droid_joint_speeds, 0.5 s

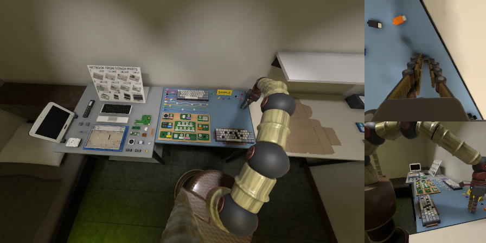R joints -1 56 21 48 0 54 6, 811 14 25, 0 1 -100, -9 -100 -1, 15. Torso joints 249. Base. Camera 38 221 919, 39 21 -90, 46 -89 0

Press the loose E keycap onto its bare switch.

[0.00, -0.04, 0.00, 0.02, 0.00, 0.03, 0.00, 0.93, 0.000, 0.000, 0.000, 0.000]
